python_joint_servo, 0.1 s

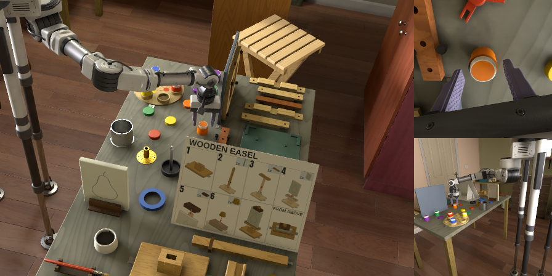R joints 62 90 -102 75 92 -78 113, 793 -257 54, 0 0 -100, -98 18 -1, 56. Torso joints 636. Base. Camera 397 -1685 1452, 20 68 -71, 98 -20 8
arm.servo_j([1.080, 1.566, -1.777, 1.312, 1.614, -1.367, 1.979])
arm.gripper.move(0.056)
torso.move(0.636)
base.move(0.000, 0.000, 0.000)

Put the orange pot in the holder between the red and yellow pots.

arm.servo_j([1.074, 1.543, -1.802, 1.298, 1.601, -1.337, 1.974])
torso.move(0.638)
